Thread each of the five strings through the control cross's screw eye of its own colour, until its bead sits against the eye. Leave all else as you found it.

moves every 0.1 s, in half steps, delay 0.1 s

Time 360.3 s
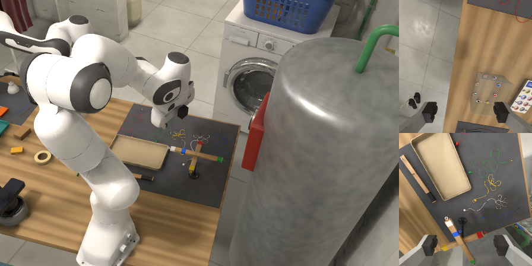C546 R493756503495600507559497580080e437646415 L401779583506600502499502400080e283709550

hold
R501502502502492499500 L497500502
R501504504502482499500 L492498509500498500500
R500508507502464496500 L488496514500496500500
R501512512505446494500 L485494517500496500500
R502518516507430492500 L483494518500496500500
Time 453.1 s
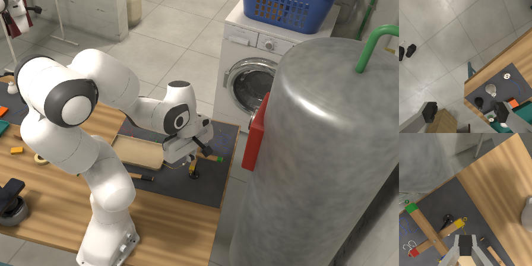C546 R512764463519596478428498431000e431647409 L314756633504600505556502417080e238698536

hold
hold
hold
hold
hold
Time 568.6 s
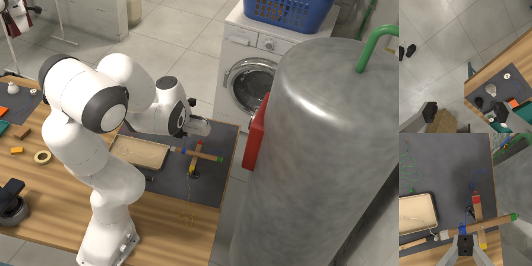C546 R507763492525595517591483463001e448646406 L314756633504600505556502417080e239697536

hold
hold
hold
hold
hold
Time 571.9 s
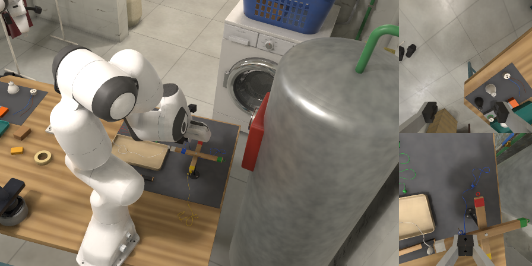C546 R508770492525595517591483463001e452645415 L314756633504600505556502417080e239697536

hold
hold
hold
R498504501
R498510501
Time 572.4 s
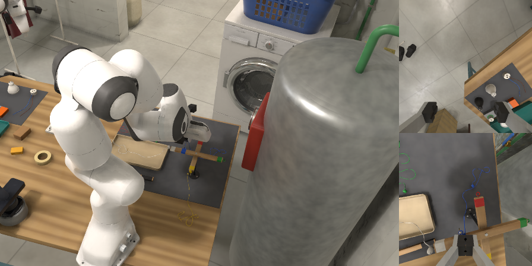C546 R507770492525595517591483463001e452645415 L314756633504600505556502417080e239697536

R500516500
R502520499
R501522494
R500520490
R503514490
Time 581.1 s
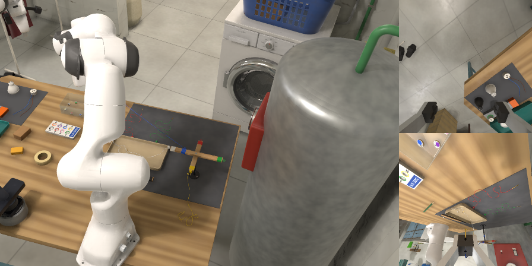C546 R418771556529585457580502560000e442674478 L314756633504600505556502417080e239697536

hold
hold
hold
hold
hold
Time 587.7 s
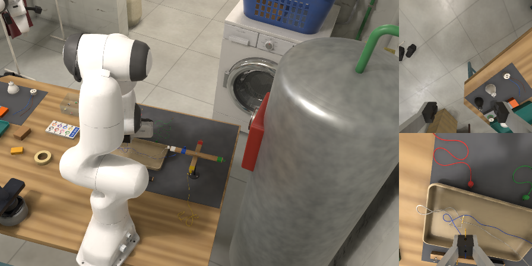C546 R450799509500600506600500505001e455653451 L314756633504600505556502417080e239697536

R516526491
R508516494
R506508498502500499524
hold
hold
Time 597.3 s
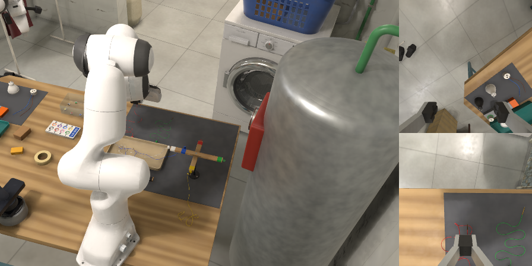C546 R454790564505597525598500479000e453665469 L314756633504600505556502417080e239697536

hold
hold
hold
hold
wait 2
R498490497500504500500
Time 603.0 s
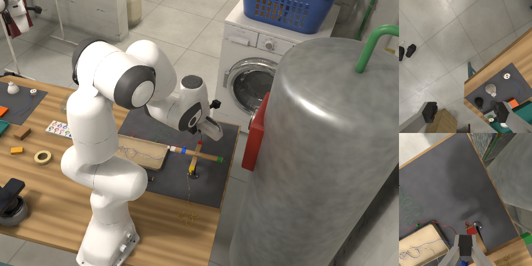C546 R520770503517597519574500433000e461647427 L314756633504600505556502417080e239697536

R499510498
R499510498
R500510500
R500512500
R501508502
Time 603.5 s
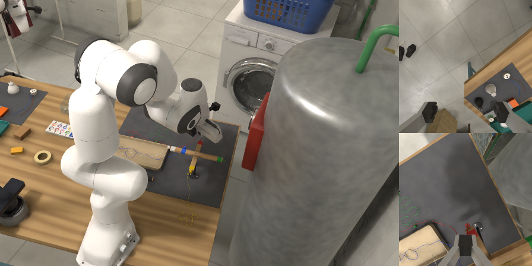C546 R520773503517597519574500433000e462647429 L314756633504600505556502417080e239697536

R501504502
R500502500
hold
hold
hold
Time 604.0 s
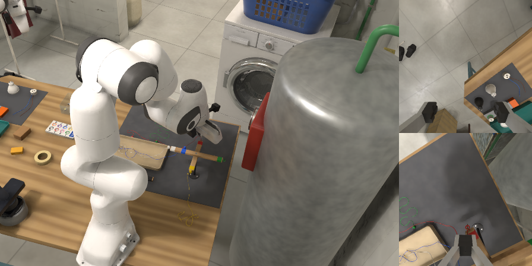C546 R520774503517597519574500433000e462647430 L314756633504600505556502417080e239697536

hold
hold
R500502500
R501506502
R503512500
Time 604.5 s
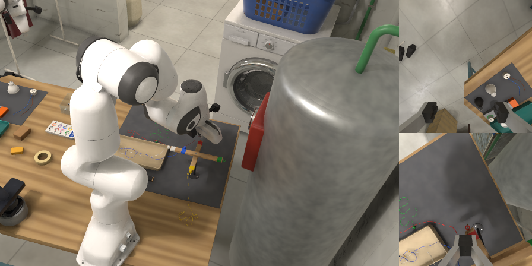C546 R520774503517597519574500433000e462647431 L314756633504600505556502417080e239697536

R502514499
R500516497
R502516496
R502514496
R502506499500500500513
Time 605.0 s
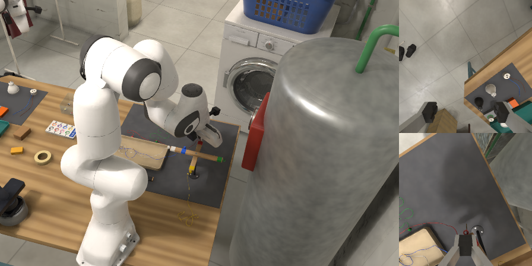C546 R521778502517597519574500433000e464649435 L314756633504600505556502417080e239697536

hold
hold
hold
hold
hold
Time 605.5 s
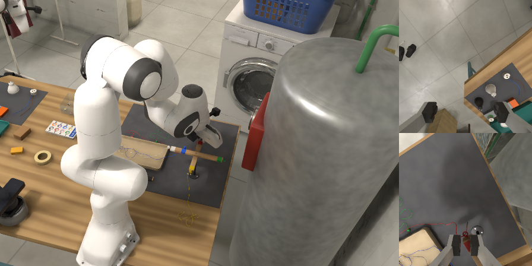C546 R521778502517597519574500433013e464649435 L314756633504600505556502417080e239697536

hold
hold
hold
hold
R501496502498500501500
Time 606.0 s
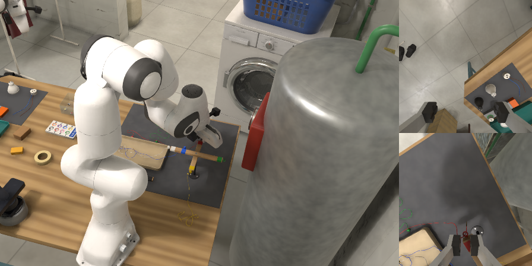C546 R521778502517597519574500433013e464649435 L314756633504600505556502417080e239697536

R501492502494500505500
R504488505482500516500
R509488508469500529500
R511492512458500540500
R511500512452500546500
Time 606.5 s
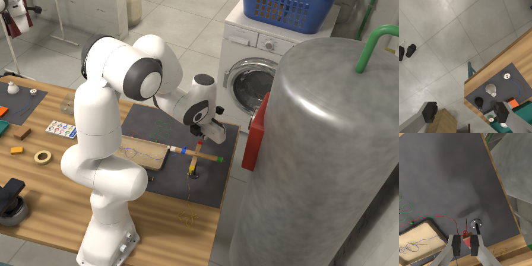C546 R523776504497600497574500433013e465650439 L314756633504600505556502417080e239697536

R508508511457500543500e528540587
R508516511464500535500
R507516510474500522500
R505514504486500511500
hold
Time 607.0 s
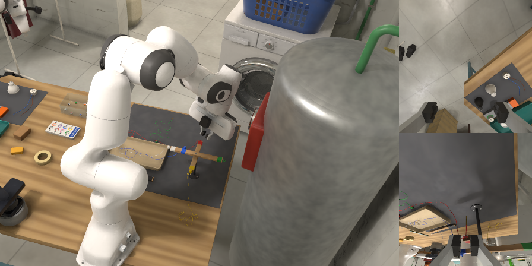C546 R525780507472591469574500433013e471659456 L314756633504600505556502417080e239697536

hold
hold
R500502500
hold
hold
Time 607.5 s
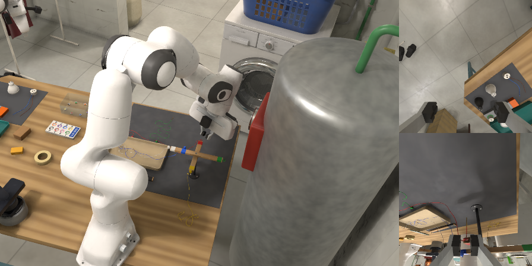C546 R525780507472591468574500433013e471659457 L314756633504600505556502417080e239697536

hold
R502508499498500501500
R500518497498500504500
R497532492495500506500
R496536491492500506500
R490534487494500505500
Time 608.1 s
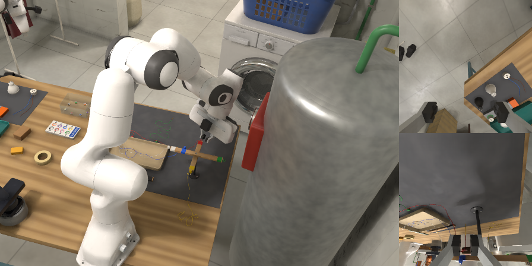C546 R524786505468588465574500433013e474663461 L314756633504600505556502417080e239697536

R489522488
R489514488
R487512487
R493508490
R495504494
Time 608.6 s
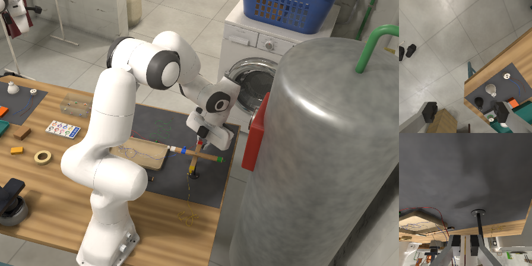C546 R521791502467587464574500433013e474663461 L314756633504600505556502417080e239697536

hold
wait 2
R500500500500500500496
hold
hold
R500500500498500501497
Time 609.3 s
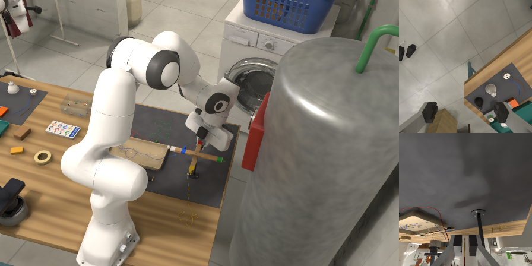C546 R521791502467588464574500433008e474663461 L314756633504600505556502417080e239697536

hold
R500500500500500500497
hold
hold
hold
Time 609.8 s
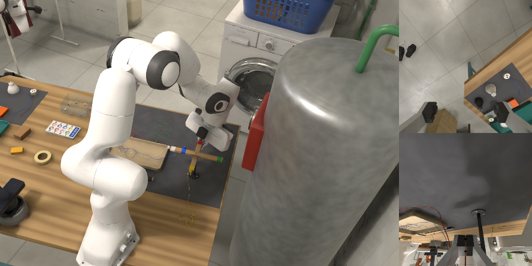C546 R521791502467587464574500433001e474663461 L314756633504600505556502417080e239697536

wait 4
R500498500
hold
hold
hold
R504500505
R507496510
R514488515
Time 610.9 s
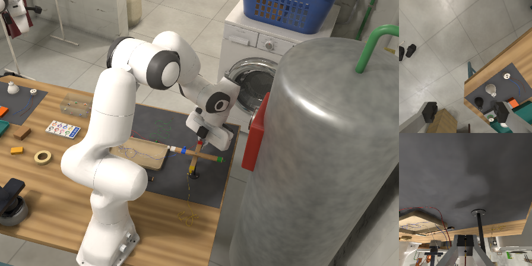C546 R522790503467587464574500433001e474663461 L314756633504600505556502417080e239697536

R519478521
R515464526
R509454528501498502500
R494450532504496502500
R480452533504494502500
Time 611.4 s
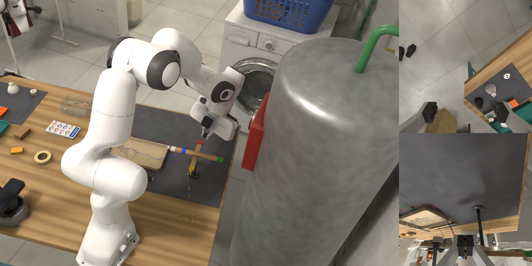C546 R524780510467588465575502434001e473662460 L314756633504600505556502417080e239697536

R461460532505492504500
R448470527506490505500
R439474526508488507500
R438474527509486506500
R444466538512484506500
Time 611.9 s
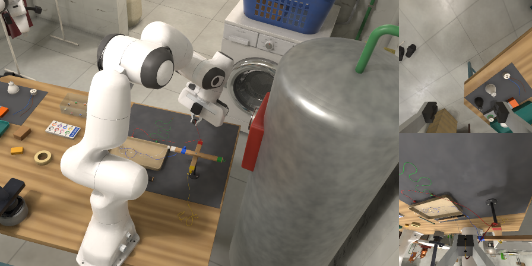C546 R510771518467589467581509443001e468657455 L314756633504600505556502417080e239697536

R446456551514480509500
R452448559516478511500
R453446561516478508500
R455448560516480508500
R455448560516480508500
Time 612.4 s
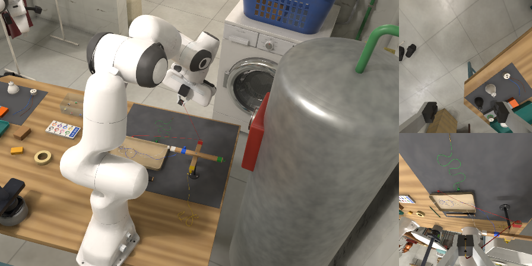C546 R496757533466590474590523463001e464655452 L314756633504600505556502417080e239697536

R458448560516478508500
R455444562516476508500
R455444562515476506500
R455446562516478505500
R455448562516478508500
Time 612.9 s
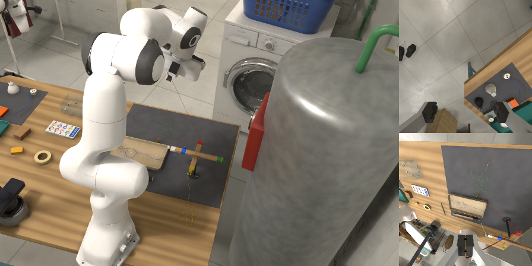C546 R483742550466592480594533488001e461655454 L314756633504600505556502417080e239697536

R456446561515480506500
R457452556511484504500
R462456552510488503500
R467462545505494504500e491514524
R470464540
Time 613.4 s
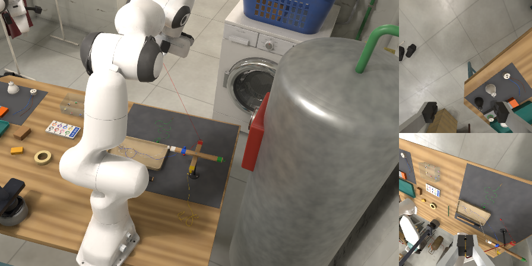C546 R472729565464592484593537505001e460658460 L314756633504600505556502417080e239697536

R471468537500500500500
R472468536
R475472534
R482476529
R485484519
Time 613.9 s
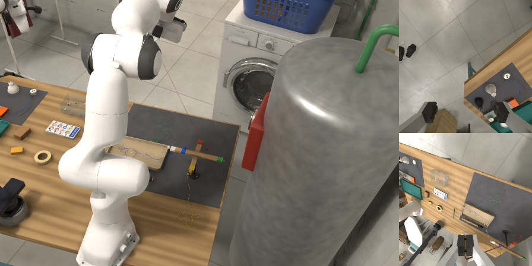C546 R465720574464592484593537505001e459663466 L314756633504600505556502417080e239697536

R488490511
R496498505
hold
hold
hold
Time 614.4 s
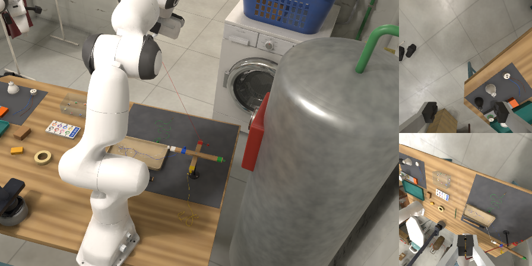C546 R463719576464592484593537505001e459664468 L314756633504600505556502417080e239697536

hold
hold
hold
hold
hold
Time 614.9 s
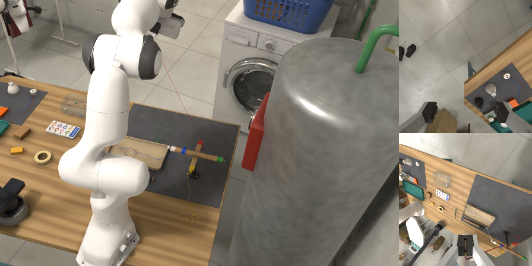C546 R463719576464592484593537505001e459664467 L314756633504600505556502417080e239697536

hold
hold
hold
hold
hold
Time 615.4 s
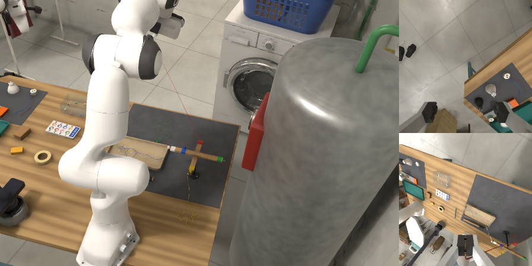C546 R463719576464592484593537505001e459664467 L314756633504600505556502417080e239697536

hold
hold
hold
hold
hold
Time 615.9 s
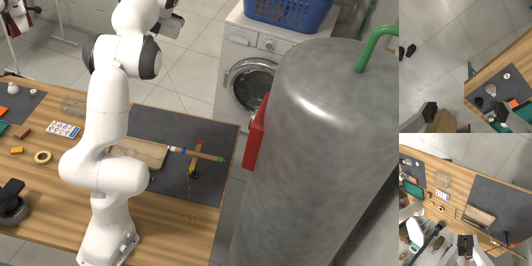C546 R463719576464592484593537505001e459664467 L314756633504600505556502417080e239697536

hold
hold
hold
hold
hold
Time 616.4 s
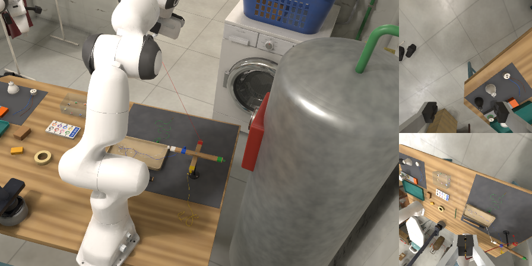C546 R463719576464592484593537505001e459664467 L314756633504600505556502417080e239697536

hold
hold
hold
hold
hold
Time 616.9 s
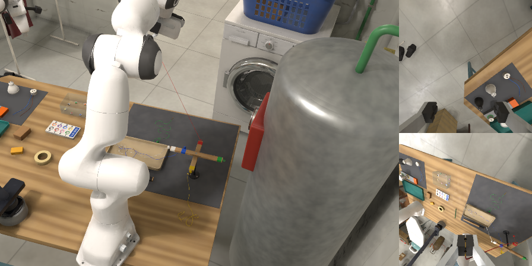C546 R463719576464592484593537505001e459664467 L314756633504600505556502417080e239697536

hold
hold
hold
hold
hold
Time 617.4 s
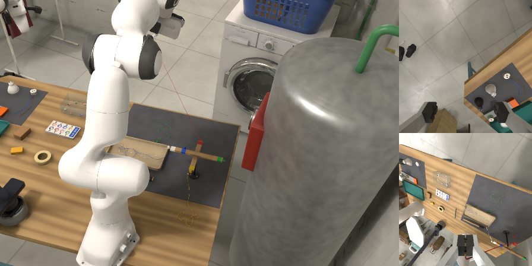C546 R463719576464592484593537505001e459664467 L314756633504600505556502417080e239697536

R493492508
R488484517
R479478526
R477476530
R481480525
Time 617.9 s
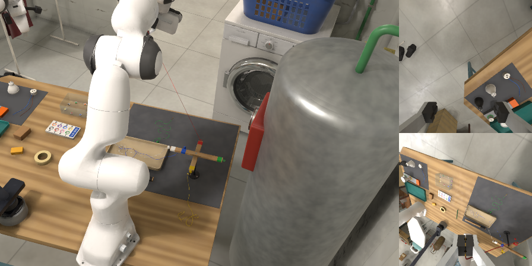C546 R459715581464592484593537505001e459668472 L314756633504600505556502417080e239697536

R491488514
R496494508
R496496505
hold
hold
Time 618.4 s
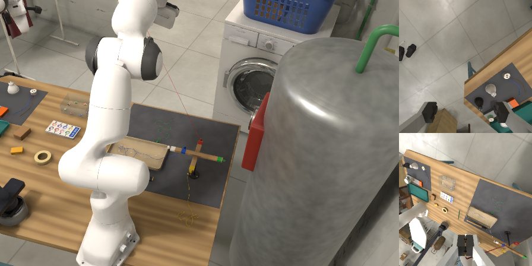C546 R458713583464592484593537505001e459671475 L314756633504600505556502417080e239697536

hold
R497506490502500499500
R491514479
R484524462503498498500
R479538443505498494500
R470548425506498491500
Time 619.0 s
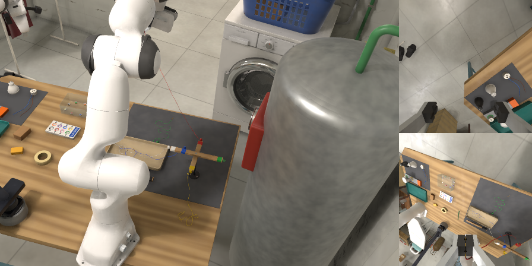C546 R455717577465593485593536506001e456661464 L314756633504600505556502417080e239697536

R466558410506498488500
R462566398507498487500
R459566393509498488500
R460568395509498488500
R462568398506498488500
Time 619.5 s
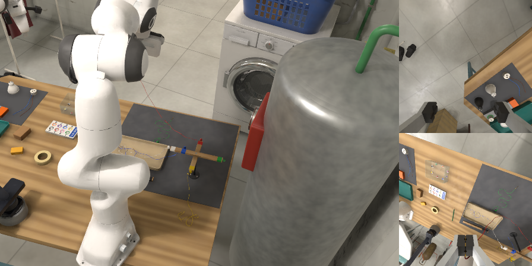C546 R446734551475597491596525510001e450648438 L314756633504600505556502417080e239697536

R465568401506498488500
R468570406506498488500
R476578415506498488500
R483588425504498489500
R493596435504496489500
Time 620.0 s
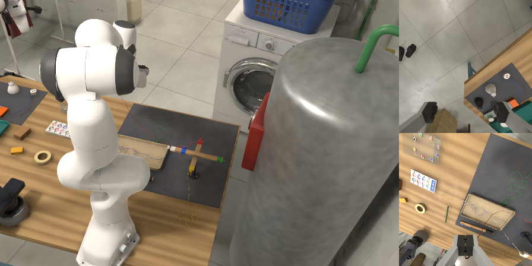C546 R438755525487599497598514513001e448645423 L314756633504600505556502417080e239697536

R500602444507496490500
R505608451506498491500
R508608454506498491500
R507602460506498491500
R506594465504500492500
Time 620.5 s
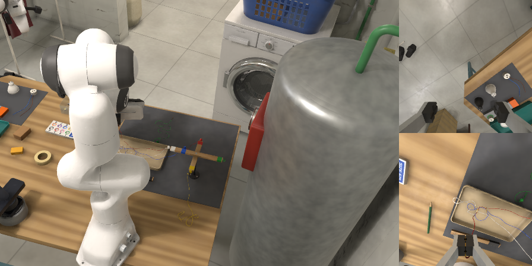C546 R439784511496600502599504516001e447648436 L314756633504600505556502417080e239697536

R505580474502500496500
R503564480
R502546489502500499500
R502532493
R502520496
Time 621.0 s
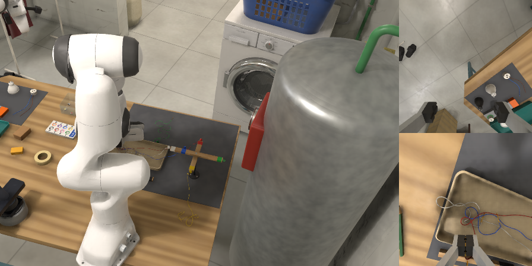C546 R440801505499600504599500516001e447654453 L314756633504600505556502417080e239697536

R500512497500500500524
hold
R500502500
hold
hold
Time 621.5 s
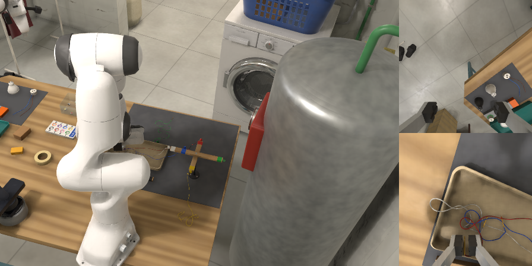C546 R440804504499600504599500516022e446655455 L314756633504600505556502417080e239697536

hold
hold
hold
hold
hold
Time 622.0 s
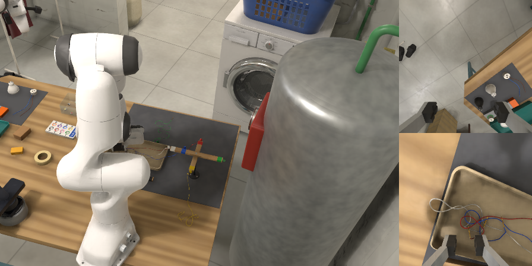C546 R440804504499600504599500516025e446655455 L314756633504600505556502417080e239697536

hold
hold
hold
hold
hold
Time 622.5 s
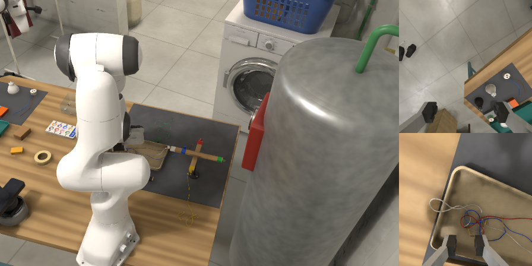C546 R440804504499600504599500516025e446655455 L314756633504600505556502417080e239697536

hold
hold
hold
hold
hold
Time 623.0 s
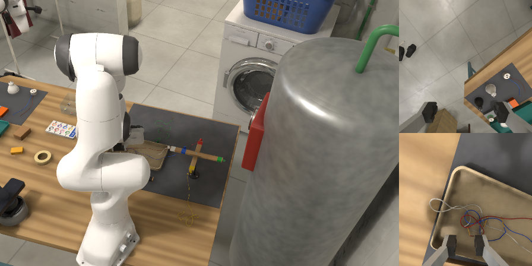C546 R440804504499600504599500516025e446655455 L314756633504600505556502417080e239697536

hold
hold
hold
hold
R502492503511502502500
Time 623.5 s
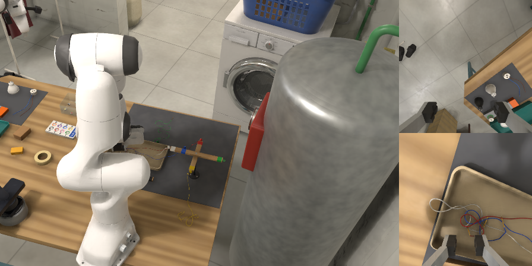C546 R440804504499600504599500516025e446655455 L314756633504600505556502417080e239697536

R507484510522504503500
R513474517530508500500
R521468524532510496495
R534466535528514491500
R547470545524518489500
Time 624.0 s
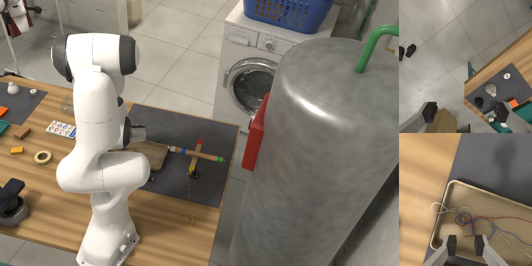C546 R444797509501596526599497509025e443654453 L314756633504600505556502417080e239697536

R556482550516522488495
R563498553506526488500
R565510556501530492497
R566518557498534497500
R567522565497536500500
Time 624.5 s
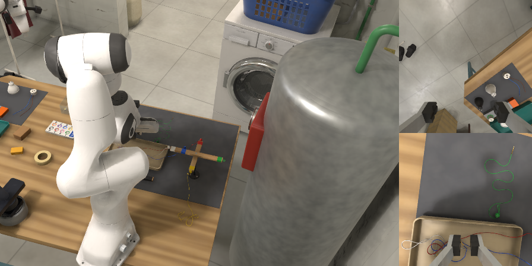C546 R460796523516593532598488485013e438659460 L314756633504600505556502417080e239697536

R568520569498534501500
R568516569505532504500
R568514569509532506500
R563512560512528506500
R553508550514522505500
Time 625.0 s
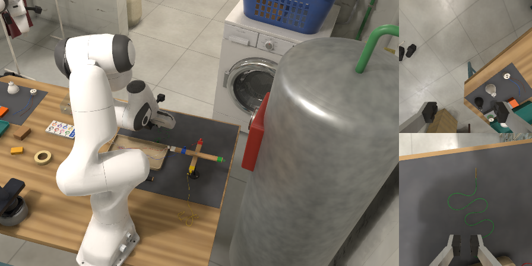C546 R478800542522593529589493455013e443668472 L314756633504600505556502417080e239697536

R537506535514516505500
R521504521511510504500
R512504509
R502500503
hold
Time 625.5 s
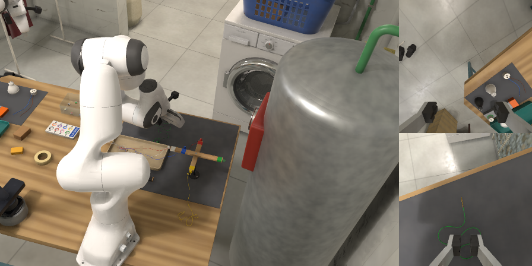C546 R485802549522591534584500445013e449671475 L314756633504600505556502417080e239697536

hold
R504506505495500504500
R507510512490500507500
R512516519481500512500
R513520523477500515500
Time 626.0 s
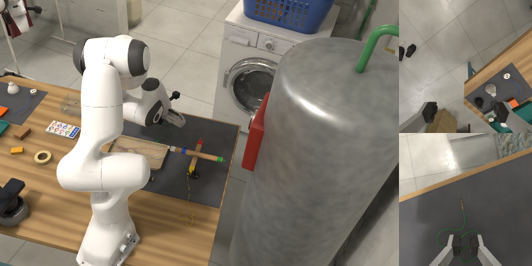C546 R486803551519594529584500445013e451672476 L314756633504600505556502417080e239697536

R513520517481500515500
R507516512487500510500
R504512505494500505500
R500506503
R501504502
